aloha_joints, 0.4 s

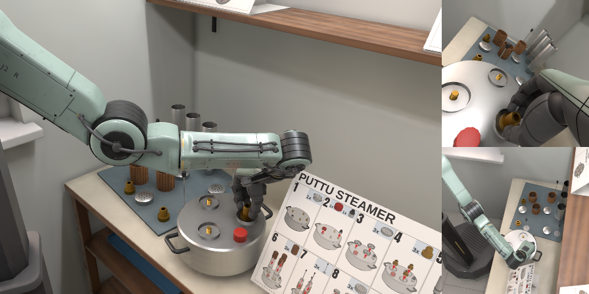R joints 104 41 46 36 -97 -105, 47 -593 137, 0 0 -100, 100 3 0, 24, tips 20 35 149, 31 78 150, 8 78 150, -13 48 79. Torso joints 827. Base. Camera -641 -213 752, 80 -35 -49, -38 -92 3
[1.818, 0.720, 0.800, 0.622, -1.696, -1.828, 0.21, 0.020, 0.035, 0.149, 0.031, 0.078, 0.150, 0.008, 0.078, 0.150, -0.013, 0.048, 0.079, 0.827, 0.000, 0.000, 0.000]

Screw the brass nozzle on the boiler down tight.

[1.817, 0.731, 0.778, 0.620, -1.696, -1.839, 0.16, 0.020, 0.039, 0.149, 0.031, 0.073, 0.150, 0.008, 0.074, 0.150, -0.013, 0.048, 0.079, 0.827, 0.000, 0.000, 0.000]
